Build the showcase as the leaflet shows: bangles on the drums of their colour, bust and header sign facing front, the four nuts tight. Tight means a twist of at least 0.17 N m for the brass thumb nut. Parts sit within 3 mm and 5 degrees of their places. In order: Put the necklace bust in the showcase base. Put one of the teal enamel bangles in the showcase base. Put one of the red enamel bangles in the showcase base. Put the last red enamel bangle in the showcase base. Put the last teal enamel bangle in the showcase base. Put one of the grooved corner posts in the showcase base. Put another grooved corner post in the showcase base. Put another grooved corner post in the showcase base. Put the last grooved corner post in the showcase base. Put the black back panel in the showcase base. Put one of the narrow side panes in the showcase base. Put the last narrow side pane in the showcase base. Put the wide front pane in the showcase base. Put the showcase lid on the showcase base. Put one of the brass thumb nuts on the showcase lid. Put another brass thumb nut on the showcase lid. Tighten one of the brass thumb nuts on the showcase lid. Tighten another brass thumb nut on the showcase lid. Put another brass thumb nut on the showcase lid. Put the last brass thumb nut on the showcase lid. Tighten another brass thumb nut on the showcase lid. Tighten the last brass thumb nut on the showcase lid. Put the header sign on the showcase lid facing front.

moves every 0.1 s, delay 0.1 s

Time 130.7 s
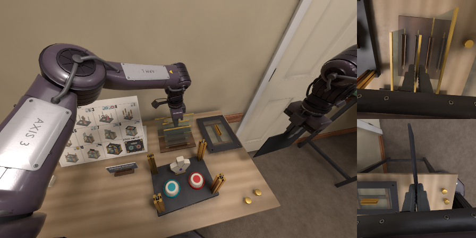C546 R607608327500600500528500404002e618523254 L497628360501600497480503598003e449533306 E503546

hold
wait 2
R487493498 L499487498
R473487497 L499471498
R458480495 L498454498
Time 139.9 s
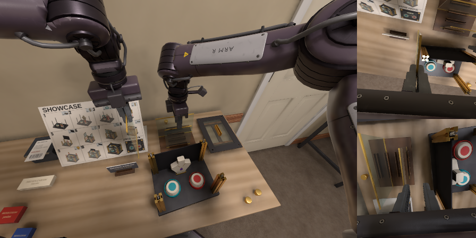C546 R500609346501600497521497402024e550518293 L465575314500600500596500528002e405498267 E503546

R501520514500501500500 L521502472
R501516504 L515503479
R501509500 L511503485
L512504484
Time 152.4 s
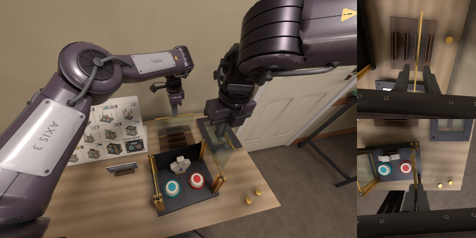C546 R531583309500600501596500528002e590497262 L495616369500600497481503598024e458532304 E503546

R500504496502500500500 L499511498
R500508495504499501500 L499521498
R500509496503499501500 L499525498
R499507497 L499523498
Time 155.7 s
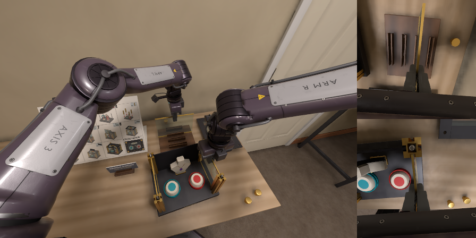C546 R531625309500600500596500529002e589516282 L495629369501600497481503598002e458539306 E503546

hold
R499500499
hold
R499497499
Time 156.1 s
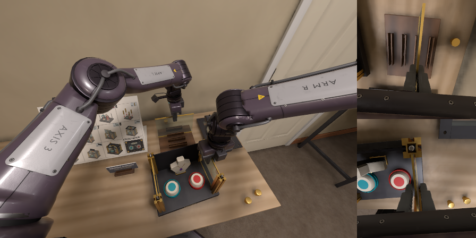C546 R531625309500600500596500529014e589516282 L495629369501600497481503598002e457539306 E503546

R499486499
R500473500
R502458505
R505449511499501500526
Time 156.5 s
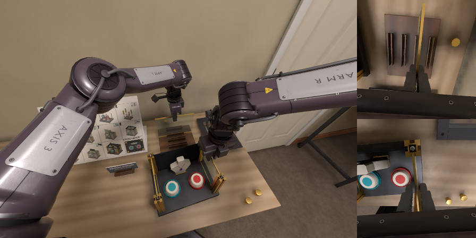C546 R531617309500600500596500529014e590513280 L495629369501600497481503598002e458539306 E503546

R508456518e499483485
R510470524500501500500
R508485522
R506495516500501499500
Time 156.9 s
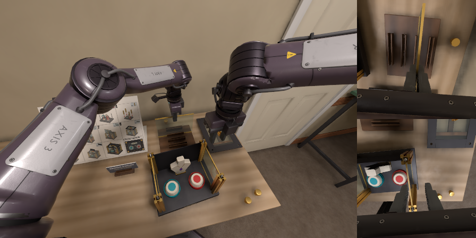C546 R535600319499600500596500527038e591506273 L495629369501600497481503598002e458539306 E503546

R507500516
R509504521500501500500
R513512532500502500500e495515518
R518520542500502500500e492522524 L499497498
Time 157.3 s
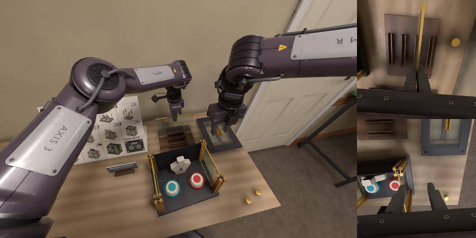C546 R539601328500600500597500526040e589507275 L495629369501600497481503598002e458539306 E503546

R520529546500502500500e491529528 L499487498
R520536546501502500500e490535530 L499473496
R519540544501502500500e488540530 L500456490
R518541541501502499500e483541528 L501445483500499500500
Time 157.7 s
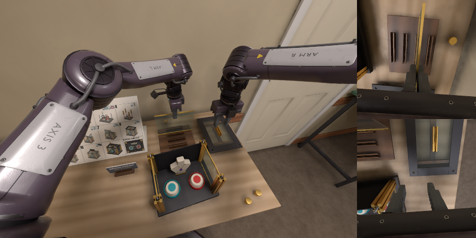C546 R548615348500600499597501523040e586519285 L495621368501600497481503598002e457536305 E503546

R517542539501502499500e478543526 L501444475
R515541537e475545523 L502450470500499500500e490466486
R511535530501501500500e476541518 L502463473e494471486
R508526520e478532513 L502475478e497481489
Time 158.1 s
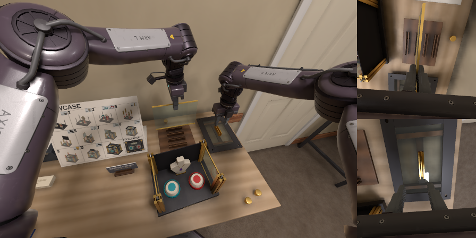C546 R555633365500600499598500520040e579536296 L497598359501600498480502598002e451519300 E503546

R504517511501501500500e484523508 L501484483500499500500
R501510504 L501487485
R500504500 L503483478e498486490
L505476466500499500500e494479484
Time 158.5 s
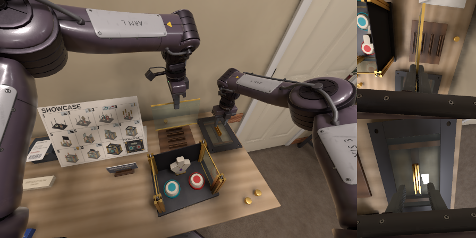C546 R557641370500600499598500519040e573546299 L498591351501600498479502598002e447512296 E503546

L507473452e488474479
L509475443500499500500e484478480
R499499498 L509481439500498500500e484481481
L510487438500498500500e486485483
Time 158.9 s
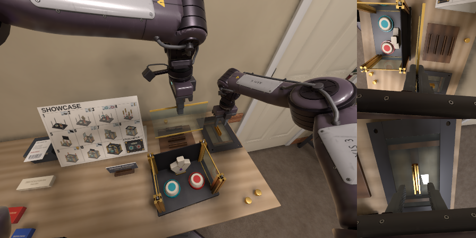C546 R557640370500600500598500519040e573546300 L502580331501600499477501597002e440501287 E503546

L511493436500498500500e487492489
L511498436500498500500e490497495
L510500437500498500500e494500498
L510502439e499501501
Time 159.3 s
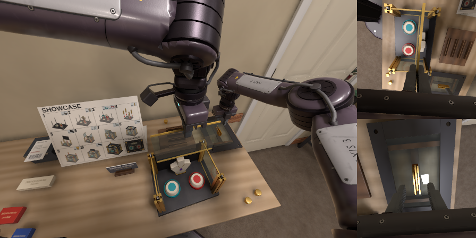C546 R557641371500600500598500519040e573547300 L506578303500600500474500597002e433497281 E503546

L508505450499499500500e503502503
L506506463499499500500
L504507478
L502507490
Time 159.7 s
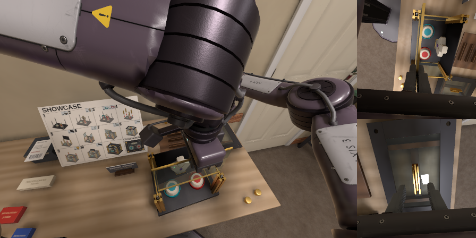C546 R557641371500600500598500519040e573547300 L509580284500600500472500596002e433497282 E503546

L500506497
L499504499
L499502498
hold
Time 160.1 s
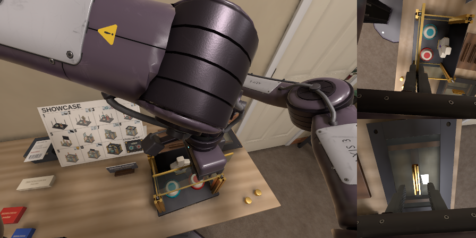C546 R557641371500600500598500519040e573547300 L509583283500600499472501596002e434498283 E503546

hold
hold
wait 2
L500499499
R500499497 L500499500
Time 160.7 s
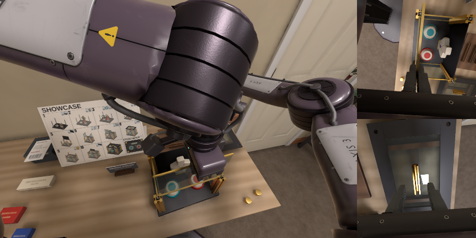C546 R557641371500600500598500519040e573547300 L510583283500600499472501596002e434498283 E503546

hold
hold
R499499498
hold
R499505498 L500502499500499501500
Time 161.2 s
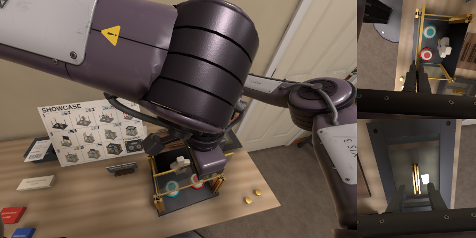C546 R557641370500600500598500519040e573546300 L510583283500600499472501596002e434498283 E503546

R499516498 L501508499500499502500
R500524499 L502510499500500503500
R500526499 L501509500
R499521498e492521503 L501506500500500500500
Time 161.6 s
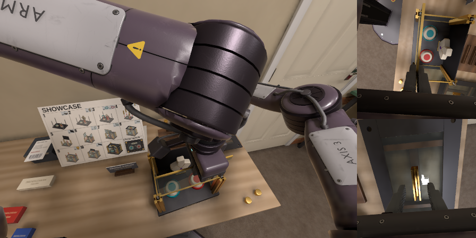C546 R557649371500600500598500519040e572551301 L510587283497600499472500596002e438499284 E503546

R499513498e493517500 L501503499
R499506498501500500467 L500501498
L500503498
L498505498500500499500
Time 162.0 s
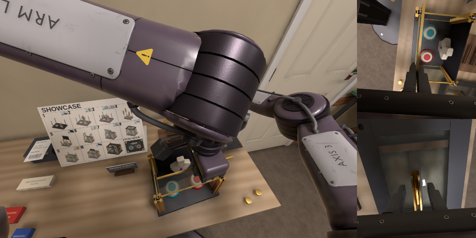C546 R557654371500600500598500519040e571556301 L511588284497600499472500596002e439499285 E503546

R500499498 L496507498501500497500
L495506498501500497500
hold
hold
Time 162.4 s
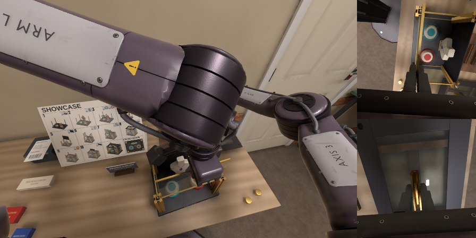C546 R557654371500600500598500519014e571556301 L510591283500600500472500596002e437501287 E503546

hold
L500512499
L499526499e507509510
L499539498e511514514
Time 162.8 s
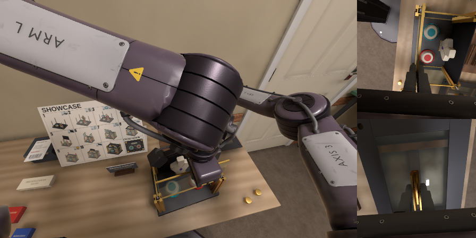C546 R557654371500600500598500519014e571556301 L510595283500600500472500596002e437502288 E503546

L499545499e514519517
L499547498e516521518
L499543498e516521516
L499534499e512518512
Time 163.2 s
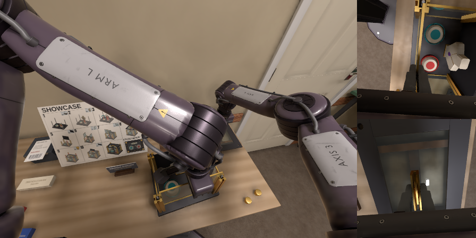C546 R557654371500600500598500519014e571556301 L510615283500600500472500596002e443510294 E503546

L499523499e508513508
L499514498e505509505
L499509499e503506503
L499504499
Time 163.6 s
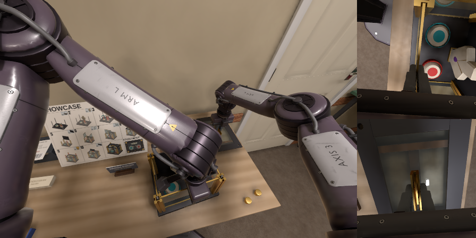C546 R557654371500600500598500520014e571556301 L510625283500600500472500596003e448516298 E503546

hold
hold
L499502499500500500512
hold
hold
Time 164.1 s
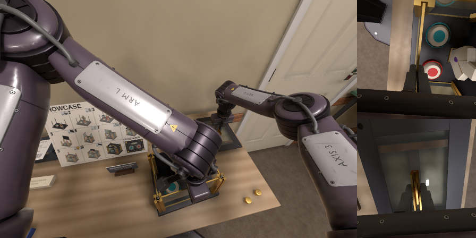C546 R557654371500600500598500519014e571556301 L510625283500600500472500596003e448516299 E503546

hold
L499492499
L499481499
R500494497500497500500 L499466500
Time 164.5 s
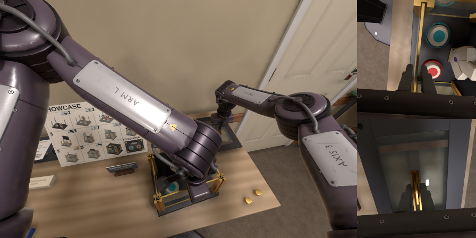C546 R557654371500600500598500519014e571556301 L510623283500600500472500596014e448516298 E503546

R500485497500493500500 L497451500500499500500e479477484
R499470498500488500500 L491443501500497500500e471474480
R498455498500483500500 L483442504500495500500e464478478
R498445497500478500500 L474452507500492500530e461485480
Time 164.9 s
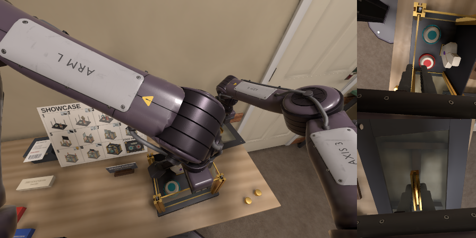C546 R557646370500600500594500533014e572551300 L507602284500600500469500595014e438506291 E503546

R499441495500474500500 L467467511500490500500e461493484
R499442489500471500500 L469481511500491500500e467499489
R499445478500468500500 L476492508500493501500e478502493
R500454469500468500500 L483498505500494501500e486503496
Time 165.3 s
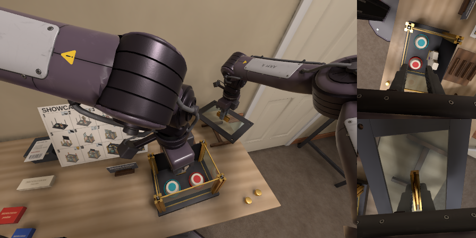C546 R557618365500600500568500573014e579529294 L494589289501600500456500590045e420503283 E503546

R501466463500471500500 L488500504500495500500
R501478465500477500500 L484503509500494500500
R499487472500484500500 L476507519500489501500
R498494480499489500500 L471514531500485501500
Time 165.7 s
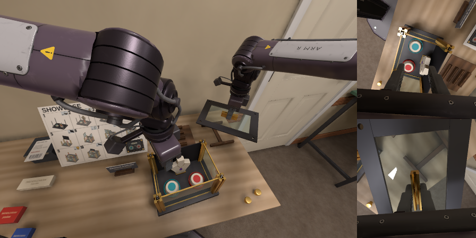C546 R557608353500600501540499592014e586520287 L488590294500600500448500585044e415504283 E503546

R498497487499493500500 L471523541500482500500e486515506
R498497487500493500500 L475528547500480500500e493516510
R497495480500490500500 L480530549501480500500e500518515
R493492470500484500500 L486532549501481500500e507519519
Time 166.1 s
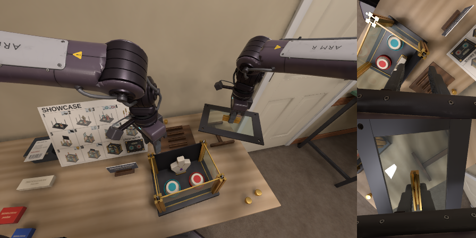C546 R557607346500600500527500596014e592518282 L477600312500600499426501568044e409510285 E503546

R486490460500477500500 L489533549501482500500e512519521
R477489455500472500500 L491533548501483501500
R467488455500468500500 L493532547501483500500
R459487458499467500500 L495528541501486500500
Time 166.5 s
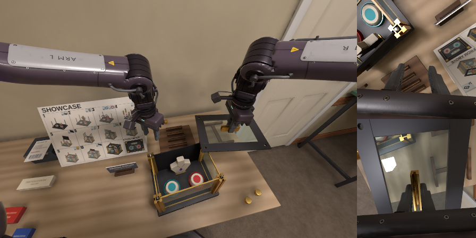C546 R549603330500600501490499599014e596513275 L472615334500600499411500545044e413519293 E503546

R453487461499467500500 L497521531501490500500
R452489466499469500500 L499513520501493500500
R456490472500473500500 L500507511501496500500
R464491478500479500500 L500503504501498500500
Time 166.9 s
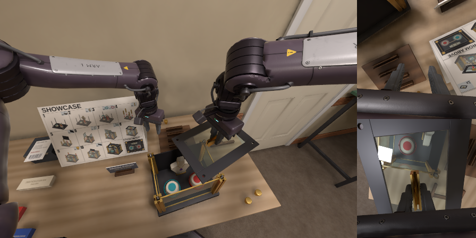C546 R530599314500600500444500583014e592508274 L471623346500600499405500532044e419526299 E503546

R473494484500485501500
R482496490499490501500 L501500499
R490497494499494500500
R495497497
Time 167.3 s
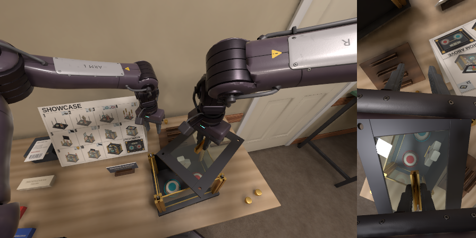C546 R519597309500600499428501569014e585505276 L471624347500600499405500531044e420527300 E503546

hold
hold
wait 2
L500499499
R501499500 L501499499
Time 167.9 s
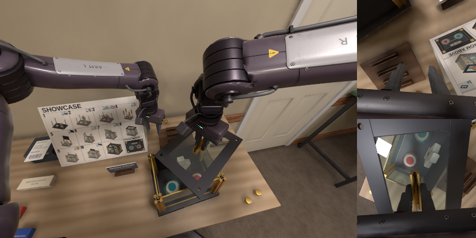C546 R518597308500600499427501569014e584505276 L471624347500600500405500531044e420527300 E503546

hold
hold
hold
B500503497
B499511487
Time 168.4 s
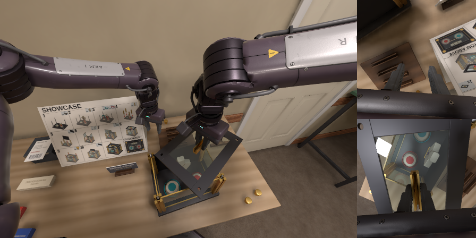C546 R519597309500600499428501569014e584505276 L471624347500600500405500531044e420527300 E503546

B499522473
B499533460
B500543448
L496499499 B500551439
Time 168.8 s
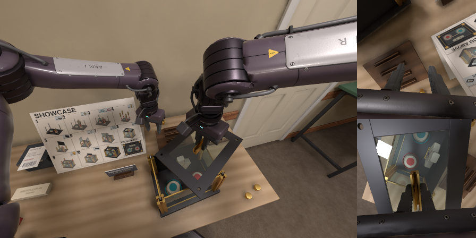C546 R518597309500600499428500569014e582505277 L470624347499600500405500531044e418527300 E503546

B500556433
B500558429
B501558429
B501556431
